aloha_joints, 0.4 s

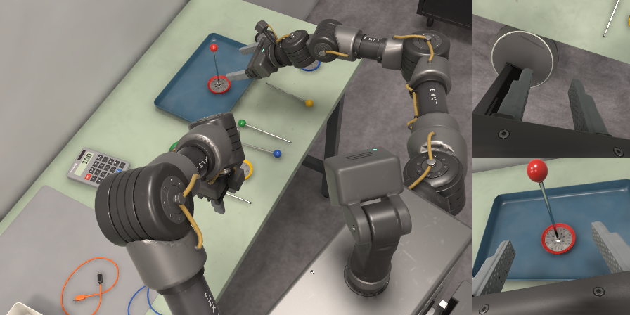R joints 72 61 -79 85 -26 -7 -96, 720 -423 972, 80 28 -54, 34 -94 1, 88. L joints 147 -7 -121 109 -33 42 -132, 392 -29 1129, -1 -1 -100, 28 -96 1, 42. Torso joints 729. Camera -100 374 2199, 42 -38 -83, -75 -66 -7
[2.562, -0.114, -2.120, 1.901, -0.575, 0.732, -2.310, 0.38, 1.251, 1.060, -1.384, 1.476, -0.449, -0.121, -1.674, 0.80, 0.729]

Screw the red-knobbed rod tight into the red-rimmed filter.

[2.562, -0.114, -2.120, 1.902, -0.575, 0.731, -2.310, 0.38, 1.252, 1.066, -1.379, 1.481, -0.456, -0.119, -1.672, 0.80, 0.729]
